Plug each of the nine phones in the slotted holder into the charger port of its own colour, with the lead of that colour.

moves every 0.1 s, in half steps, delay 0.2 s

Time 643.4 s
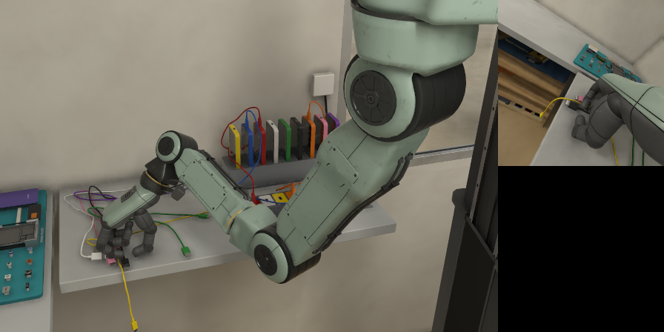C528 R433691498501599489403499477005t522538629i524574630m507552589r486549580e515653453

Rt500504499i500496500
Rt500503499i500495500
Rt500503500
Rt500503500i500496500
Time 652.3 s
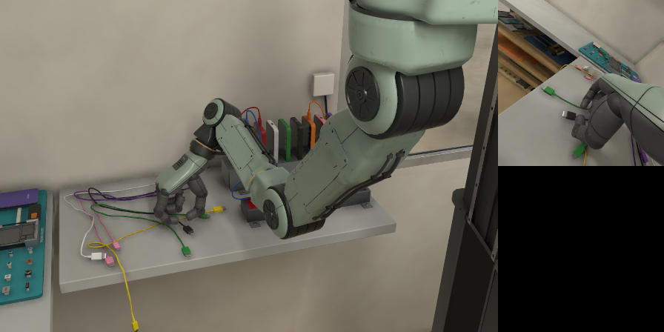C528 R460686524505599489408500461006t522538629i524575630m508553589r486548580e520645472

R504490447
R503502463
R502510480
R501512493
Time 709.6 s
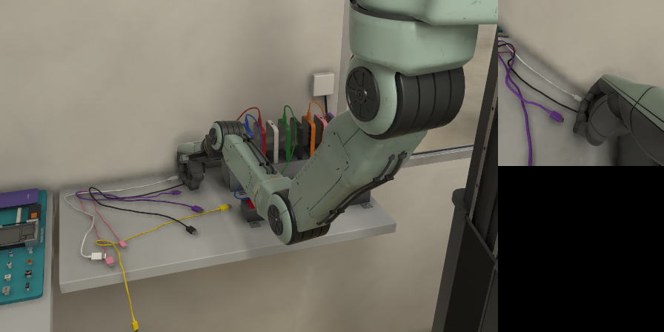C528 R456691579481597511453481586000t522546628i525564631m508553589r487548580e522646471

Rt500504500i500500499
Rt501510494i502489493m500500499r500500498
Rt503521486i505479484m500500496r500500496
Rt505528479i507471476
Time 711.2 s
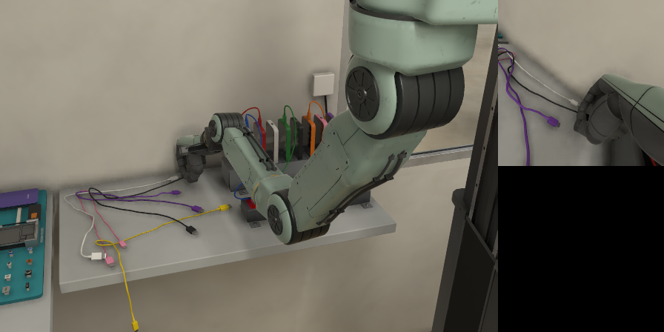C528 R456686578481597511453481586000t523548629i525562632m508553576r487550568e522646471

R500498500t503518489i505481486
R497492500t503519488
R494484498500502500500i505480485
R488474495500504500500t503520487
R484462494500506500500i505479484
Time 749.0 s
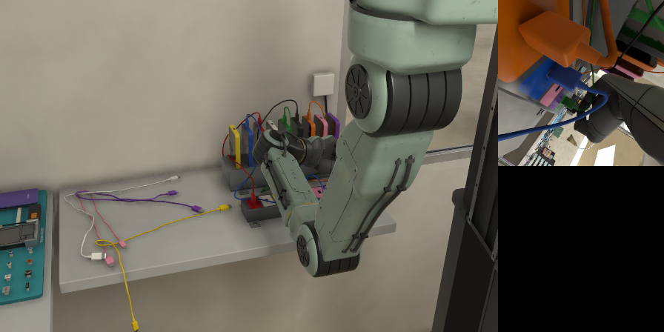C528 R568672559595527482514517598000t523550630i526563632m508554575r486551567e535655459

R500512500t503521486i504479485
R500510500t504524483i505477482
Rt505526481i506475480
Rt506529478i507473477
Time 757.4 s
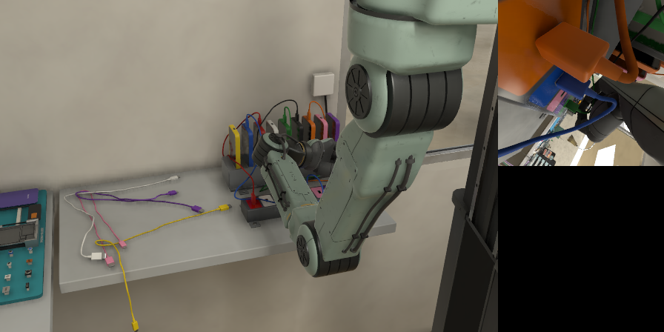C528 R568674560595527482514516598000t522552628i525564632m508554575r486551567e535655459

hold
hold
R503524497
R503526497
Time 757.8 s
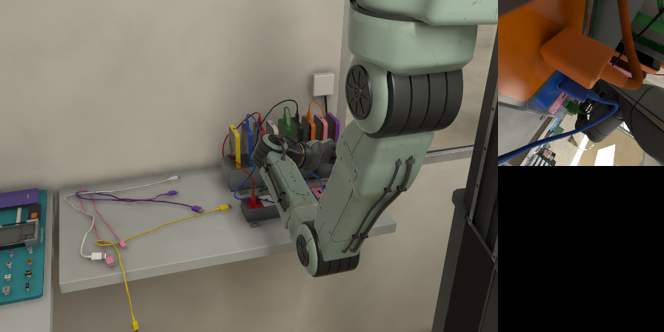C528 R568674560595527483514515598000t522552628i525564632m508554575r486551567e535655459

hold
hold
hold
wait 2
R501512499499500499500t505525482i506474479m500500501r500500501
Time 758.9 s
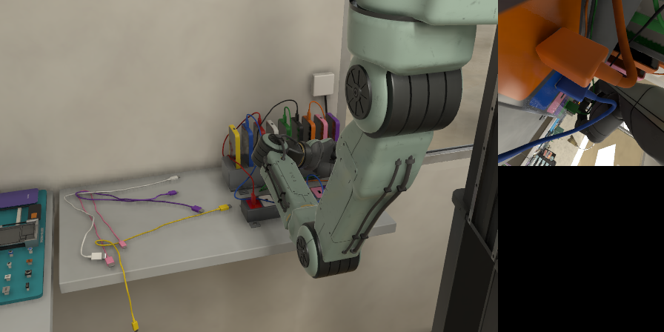C528 R567674560595528483513515598000t522550627i526563630m508552579r486549572e535656458

R489488498t499497500m500500503
R478482494501500501500
R464474489503502505500t500501500
R448468486506506511500
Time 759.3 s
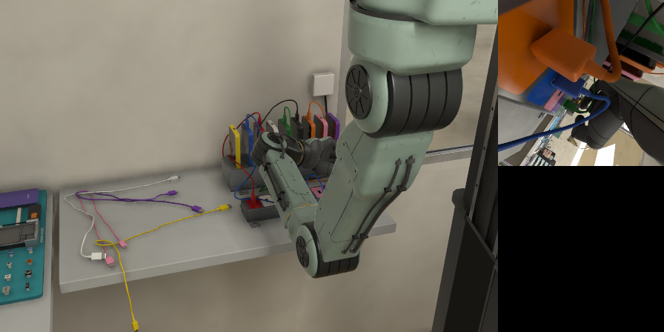C528 R566672559595527483514515598006t522538629i524574631m508552589r486548580e535655458

R431462484510510519500
R415464481513512528500
R401468476518516537500
R392474474522518544500
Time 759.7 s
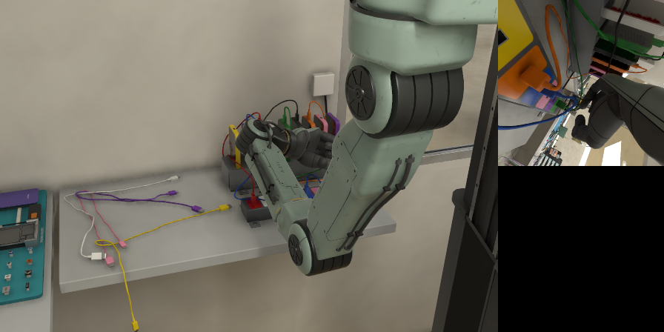C528 R555666556591537481516511598005t522538629i524574631m508552590r486548580e530654460

R387482474526520549500
R382490473526522552500
R382496473526522552500
R382502473527520554500
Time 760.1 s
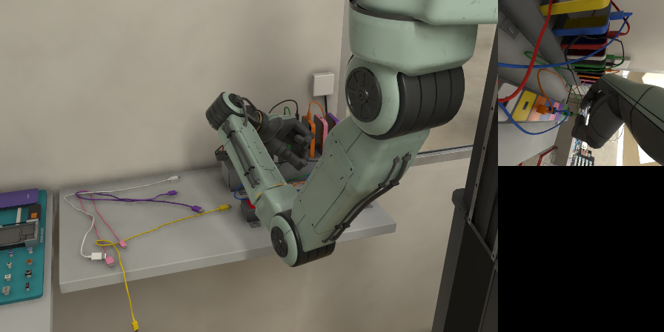C528 R531661551572567480526501597005t522538629i524575631m508552590r486548580e523651462

R385512473527520554500
R391522472526522552500
R398534476523522550500
R408546480520520547500
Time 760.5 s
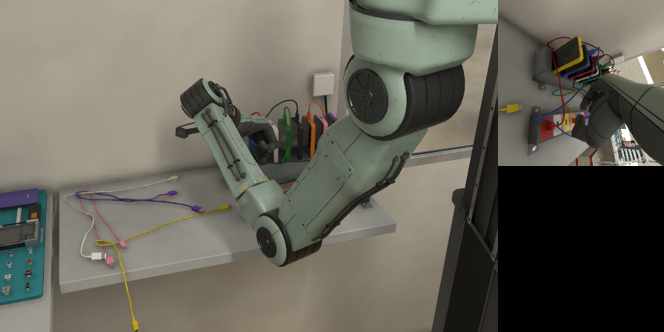C528 R503663545537592489541495591005t522538629i524575631m508552590r486548580e517650460

R427552483518516540500
R445556486513514533500
R461550490510510525500
R476540494507506517500
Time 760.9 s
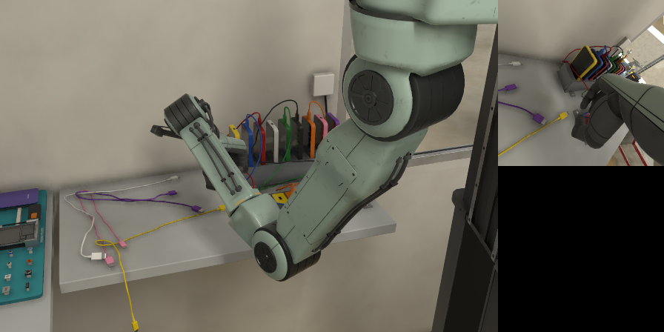C528 R482672541504600501555497583005t522538629i524575631m508552590r486548580e516653454

R487528497505504510500
R496516499
R500508500
hold
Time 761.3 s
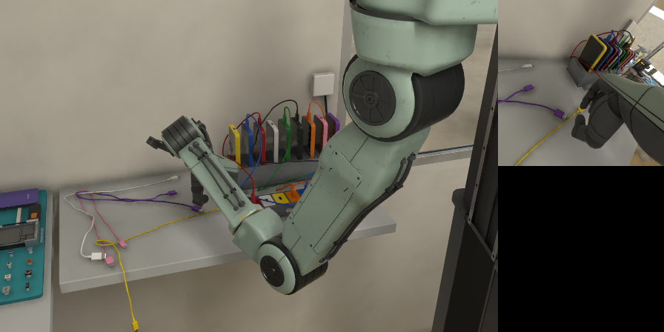C528 R475681540490599507560500580005t522538629i524575631m508552590r486548580e518656449

hold
hold
R495502503
R485508508500502500500
R471514517500504500500
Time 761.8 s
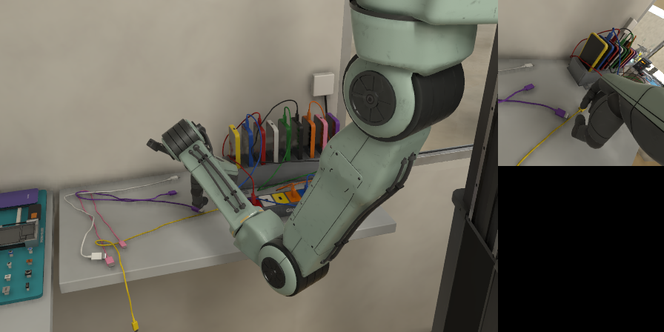C528 R475682540490599508561500580005t522538629i524575631m508552590r486548580e519656449

R462520525500504500500
R460524526500504500500
R462524525500504500500
R471524517500504500500
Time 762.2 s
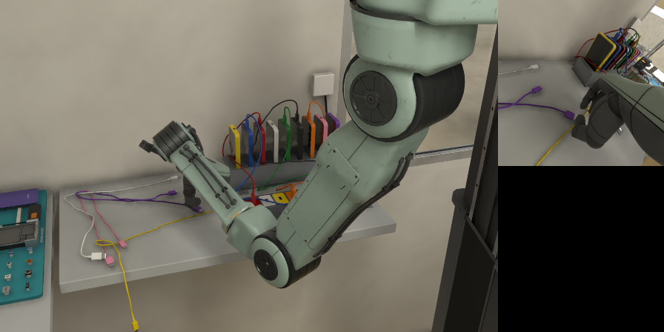C528 R469685544490599508562500578005t522538629i524575631m508552590r486548580e515653452

R484522509
R493518505
R499510501
R501504499
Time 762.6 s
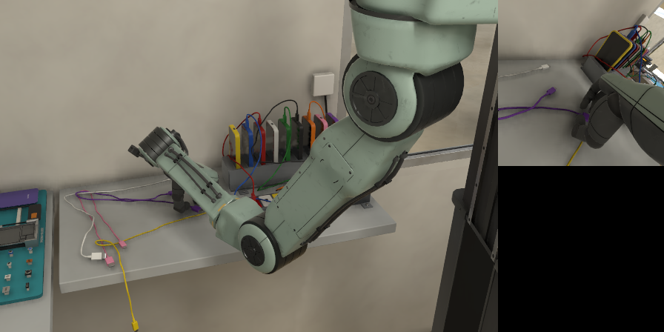C528 R463691548491599507564500576005t522538629i524575631m508552590r486548580e510649456

R501504499
Ri499500500
hold
Ri500498500
Rt500504500i501495500
hold
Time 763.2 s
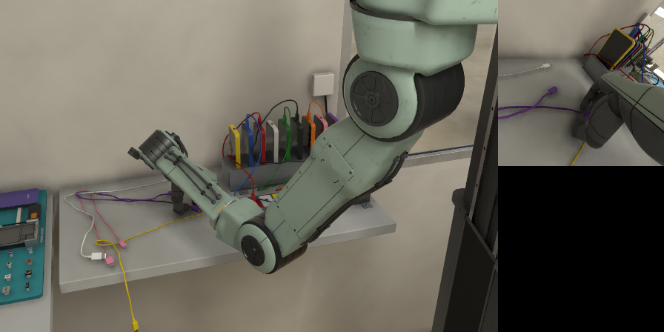C528 R462692548491599508564500577005t522539628i524574630m508552590r486548580e510649456

Ri500495500
Rt500503500i500496500
Ri500496501
Rt500503501i501496501
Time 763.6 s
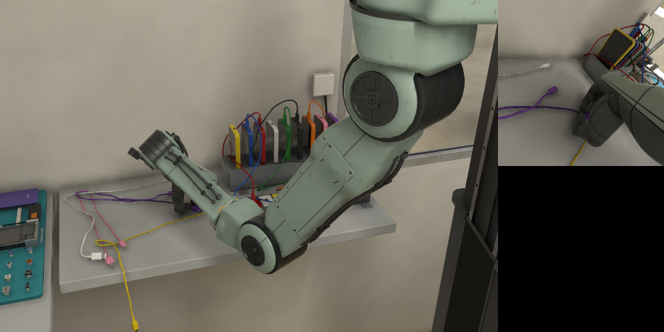C528 R462692548491599508564500577000t522543628i524569630m508552590r486548580e510649456

Rt500503500i501496500
Rt500504500
Rt500504500i500497500
Ri500496499
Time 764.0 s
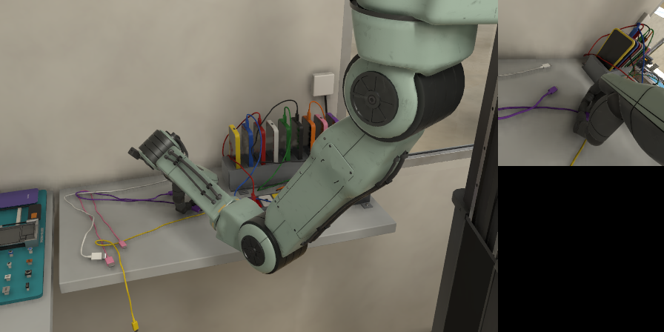C528 R462692548491599508564500577000t522546628i525564631m508552590r486548580e510649456

Rt500504500
Rt501506497i501494497m500500499r500500499
Rt503517490i504483489m500500497r500500497
Rt505527481i506475480m500499496r500500496
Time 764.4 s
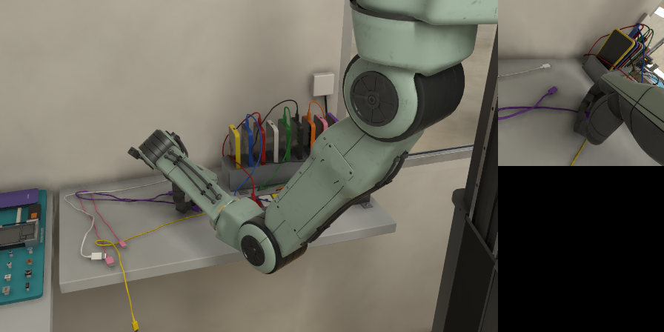C528 R462692548490599508564500577000t522547629i525564631m508552590r486548580e510649456

Rt505529478i507473477m500500496
Rt505529479m500500496r500500496
Rm500500496
Rm500500496r500500497
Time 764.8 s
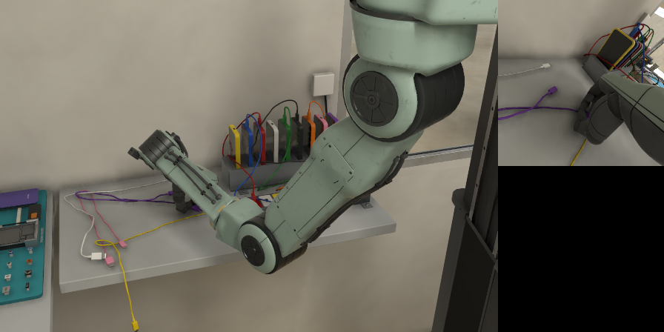C528 R462692548491599508564500577000t523548628i525562631m508552586r486548576e510649456

Ri507473478m500500496r500501497
Rm500500496r500501497
Rt505529479m500500496r500501497
Rr500501497
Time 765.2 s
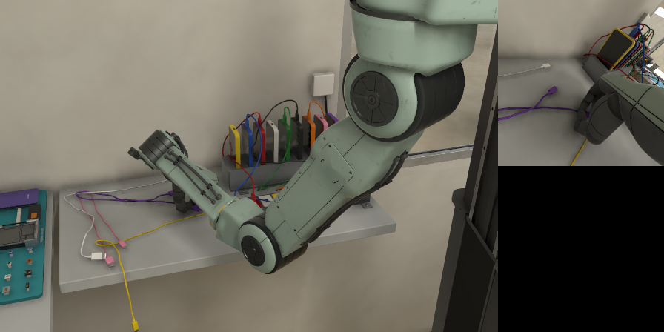C528 R462692548491599508564500577000t523548628i525562631m508552581r486549572e510649456

Rm500501498
R501502499r500501498
R501496499m500502499r500502498
R501488499m500501499
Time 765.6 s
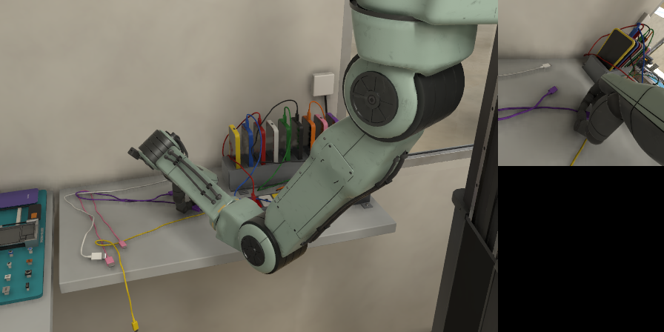C528 R462692548491599508564500577000t523548629i525563631m508552577r486550569e510649456

R500474500m500501499
R500468500t505528480i507474479
R500478500t504524483i506477482m500501498r500501499
Rt503521487i505480486m500501497r500501498
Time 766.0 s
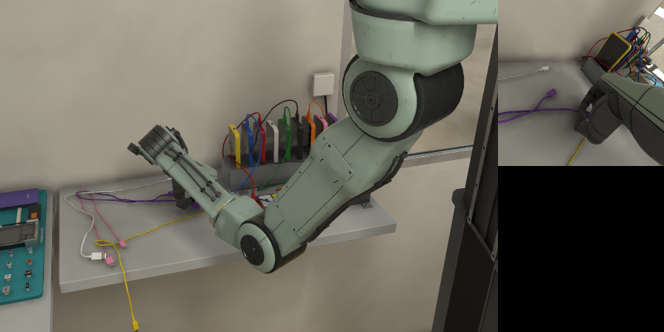C528 R462688548491599508564500577000t523548629i525563631m508554576r486552567e510649456

Rt503517490i504483489r500501498
Rt502515492i503486491m500500499r500500499
Rt502515491m500500501r500500501
hold
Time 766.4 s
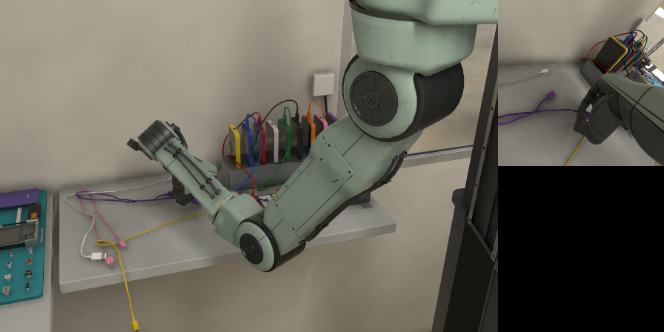C528 R462686548491599508564500577000t522548629i525563631m508555573r486552565e509649457

Ri503485490m500499502
hold
R497498492r500499501
R493496481
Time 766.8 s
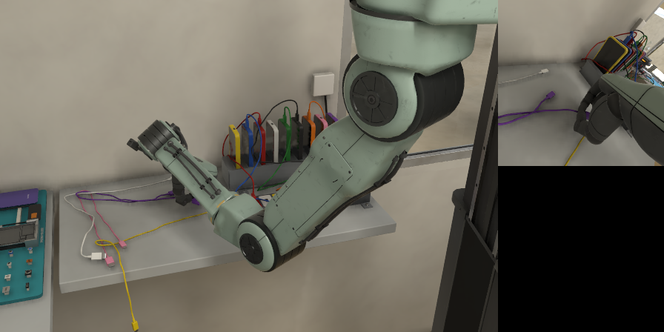C528 R462686548491599508564500577000t523548629i525563631m508554575r486553567e509649457

R487496467500504500500
R480496456500506500500
R470496441501510501500
R462498429501514501500t502516490i503484489
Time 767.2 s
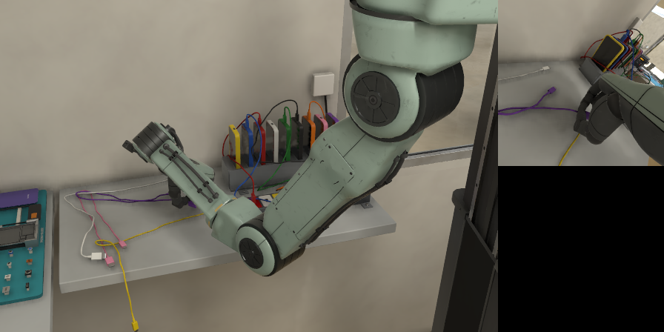C528 R460686543491599508566500575000t523548629i526563631m508554575r486552567e509650455

R457502422503516503500
R453504421503516505500t503519488i504481487
R453508426502516507500t503522485i504479484
R459512434502516507500t504525483i505477482
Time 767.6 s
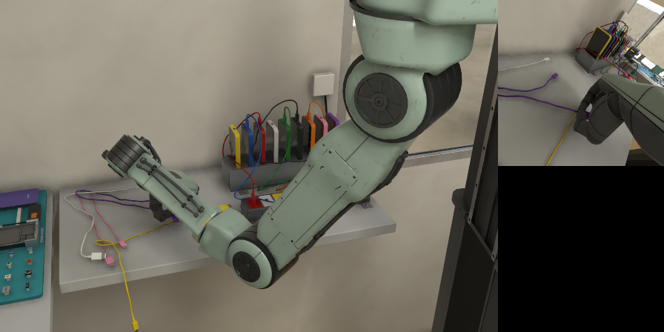C528 R452686527490599512573500568000t523548629i525563631m508554575r486552567e506651448

R467516447502512504500t505527480i506475479
R475518459500510503500
R481518473500508503500t504524483i505477482
R488514484499504501500t503521486i504480485m500501499r500501498
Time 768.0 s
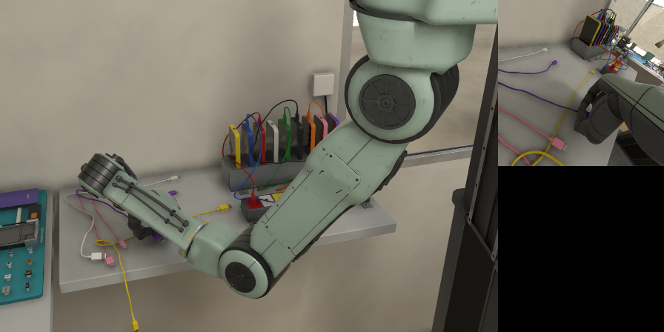C528 R443688513487598515580501560000t523548629i525563631m508554575r486552567e502651442

R494510492497502500500t502517490i503483489m500501498
R498506496t502515491i503485490m500501499r500501499
hold
Rm500499501r500500501
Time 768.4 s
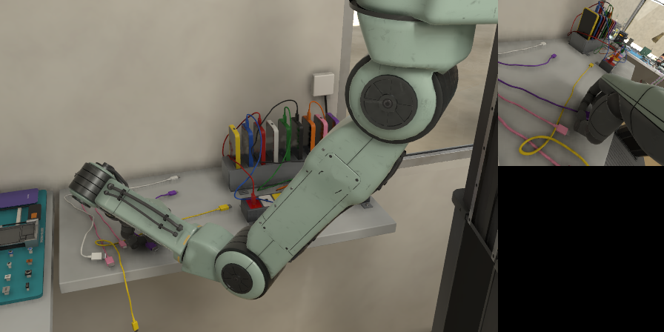C528 R441691510487598515582502557000t523548629i526563631m508555574r486552566e500650441

hold
Rm500499501r500499501
Rt502515491i503486490m500500501
Rt501510493i502491493m500499504r500498503
Rt500499497i500502497m500498508r500497507
R500498500t500492499i499509499m500499508r500499509
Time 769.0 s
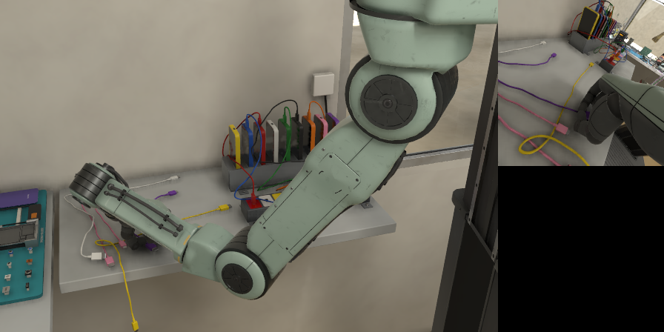C528 R441692510487598515582502557000t523548629i525563631m508554575r486552567e500650441

Rt499491500i498510500m500498509r500500508
R500496500i498509501m499501508r500499506
R500492500t500497501i499504501r500499504
R502482504i500501500m500501502
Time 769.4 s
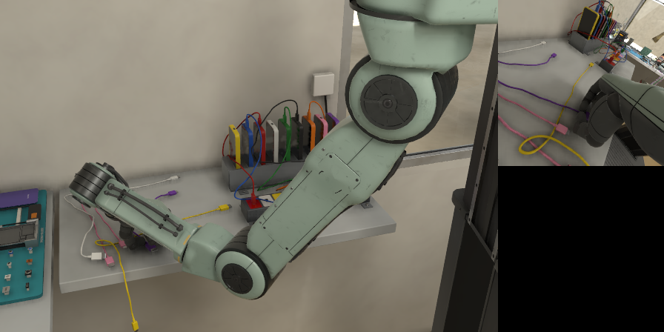C528 R441691510487598515582502557000t522542628i524570630m508552584r486550576e500650441

R501474511500502500500i500499500m500500501
R501462525500504497500
R504454541500504497500
R504458562503504500500
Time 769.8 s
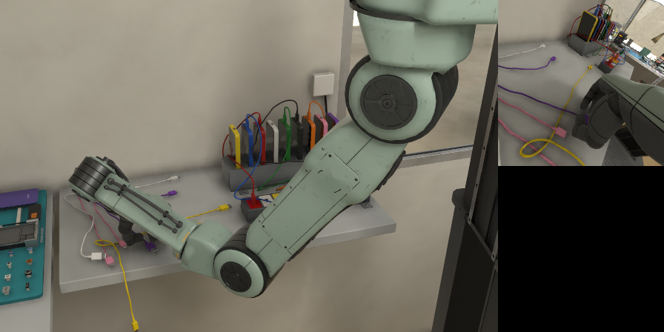C528 R441688511487598515583502556005t522539629i524574631m508552589r486549580e499650442

R506466578506502500500
R505478588509500502500
R504488592510498506500
R505492593512496508500
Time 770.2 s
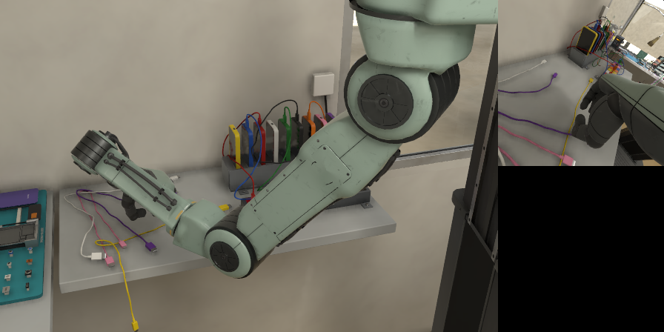C528 R442679524488598517584500554004t522539629i524574631m508552590r486549580e495644449

R506494596513494509500
R503496596513494509500
R504496595513496509500
R504498592513496509500
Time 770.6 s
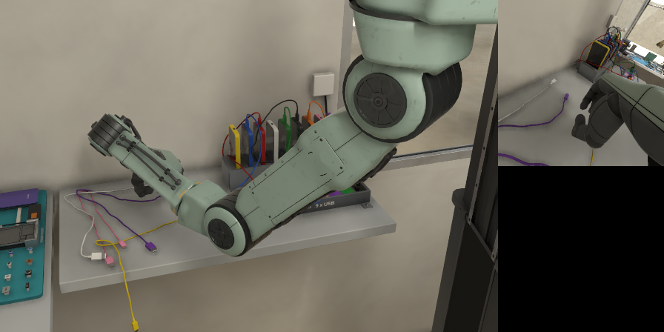C528 R443676546483596524582500557004t522539629i524574631m508552590r486549580e495640458

R502504588512496508500
R500512581510498506500
R499518574509500505500
R495524563507502504500
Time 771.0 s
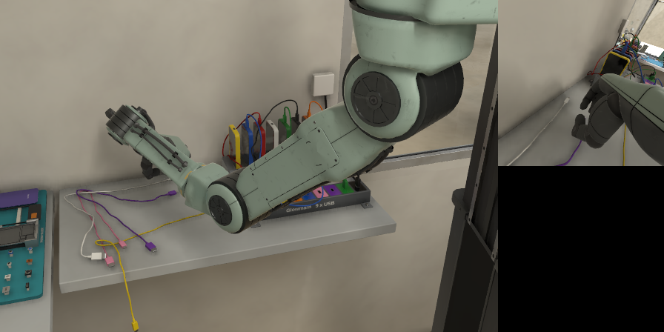C528 R443676567477592531581500559004t522539629i524574631m508552590r486549580e495634467

R496528550506502505500
R496530534
R499526523
R498518511
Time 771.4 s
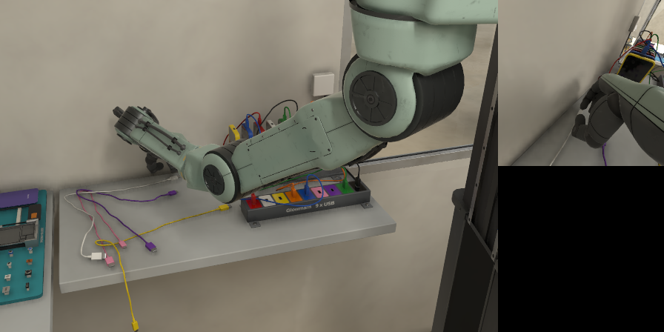C528 R443681581474590536581500558004t522539629i524574631m508552590r486549580e493624476

R499512504
R499506501
hold
hold
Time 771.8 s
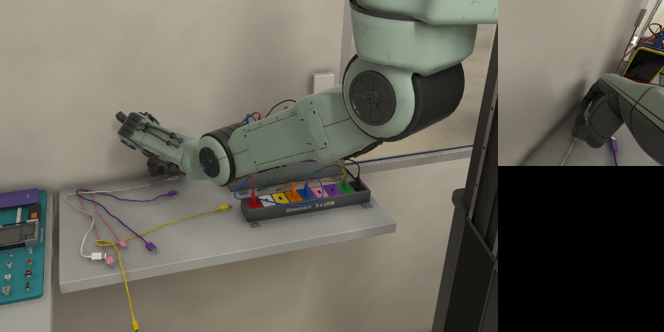C528 R442685585474589536581500558004t522539629i524574631m508552590r486549580e491619480

hold
R500502500501498501500
R499504501
R500508503501496501500
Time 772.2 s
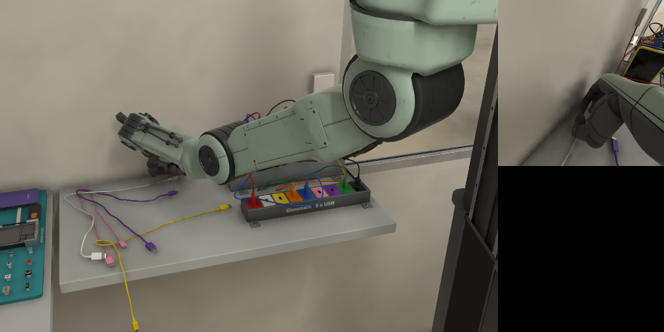C528 R442686585473589537581500559004t522539629i524574631m508552590r486549580e491618480

R500510503504496501500
R500516503504496501500
R499516501503494503500
R500514503503494503500
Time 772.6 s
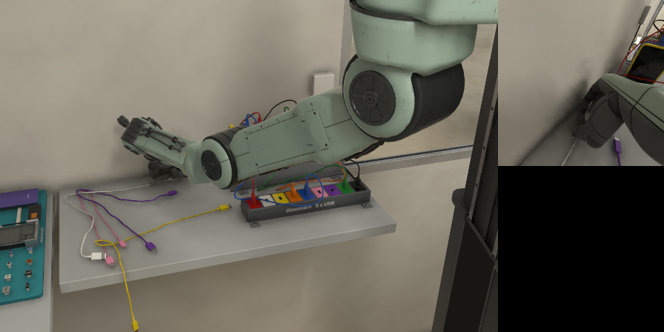C528 R442688586471588538579500561004t522539629i524574631m508552590r486549580e492620480

R501512501503496503500
R500508503
R500506500
R500500497
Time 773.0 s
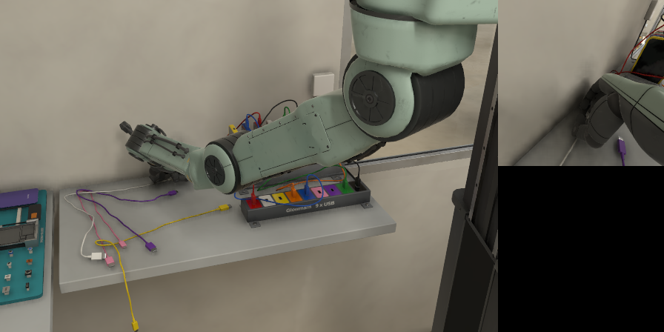C528 R442691586468587538577500564004t522539629i524574631m508552590r486549580e493623479

R501500493
R503500487499500499500
R506500481497500497500
R507498474496500496500
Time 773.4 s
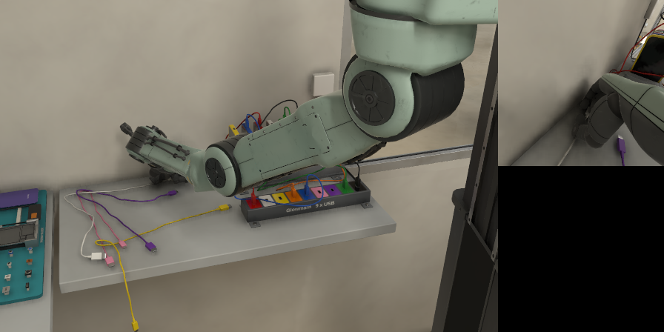C528 R442691585469587538577500564004t522539629i524574631m508552590r486549580e494624478

R508500470496500496500
R507500471497500497500
R508500475497500497500
R506500484497500497500
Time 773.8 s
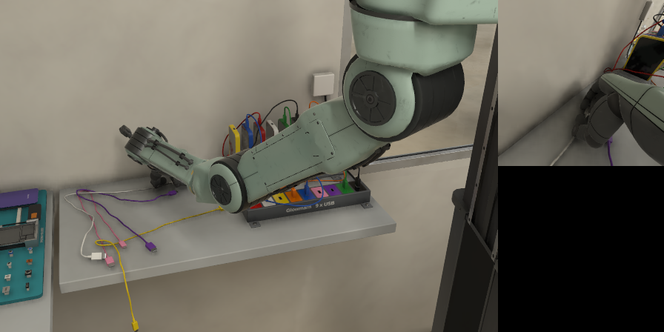C528 R444691580471589536577500564004t522539629i524574631m508552590r486549580e496630474

R502500491
R501496496499498499500
R501492499499496499500
R503486500497492497500
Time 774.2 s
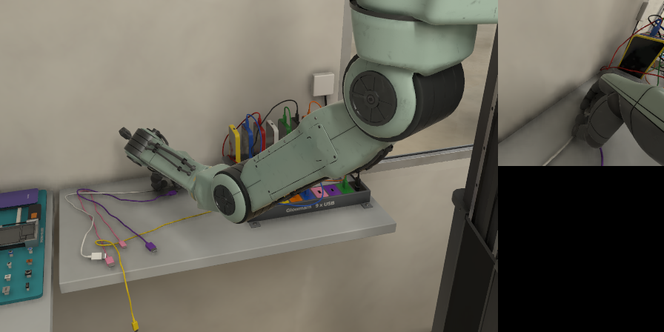C528 R445691576472590534577500564004t522539629i524574631m508552590r486549580e497633471

R504480501495484493500
R507474501492470491500
R511472499492460488500
R516476501491454486500
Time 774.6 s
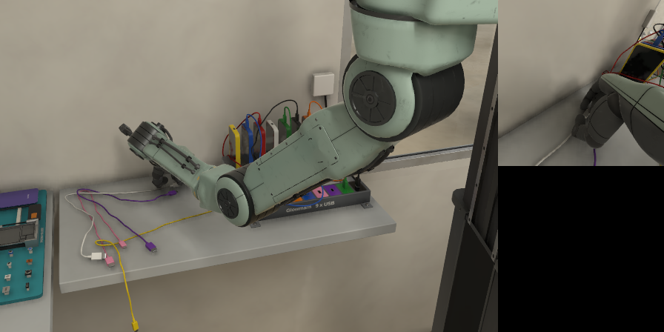C528 R446688576472592529570499571004t522539629i524574631m508552590r486549580e499635471

R520480502491448484500
R523486501492444482500
R527490503493444483500
R530494502495448485500
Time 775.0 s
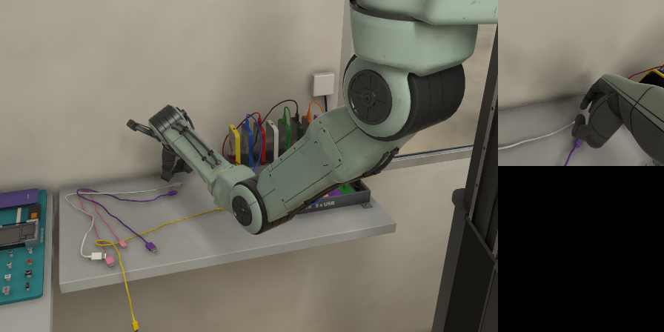C528 R450683575476596512539498592004t522539629i524574631m508552590r486549580e506639470

R530498502496454486500
R524500503497464489500
R517500502498476493500
R510502501501488496500
